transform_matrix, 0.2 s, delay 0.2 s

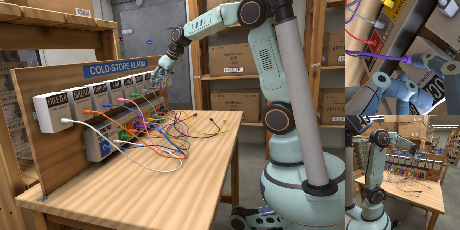R 532 -136 237, 58 0 -82, 82 0 58, 33, tips 0 28 102, 20 11 147, -20 11 146. Base. Camera 43 893 371, 37 -89 -26, -93 -36 -8
matrix: 0.001 0.817 0.577 0.532 1.000 0.001 -0.003 -0.136 -0.003 0.577 -0.817 0.237; gripper: 0.033; thumb: 0.000 0.028 0.102; index: 0.020 0.011 0.147; middle: -0.020 0.011 0.146
base: 0.000 0.000 0.000

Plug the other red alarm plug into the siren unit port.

matrix: 0.226 0.795 0.563 0.494 0.974 -0.184 -0.132 -0.150 -0.001 0.578 -0.816 0.252; index: 0.019 0.011 0.147
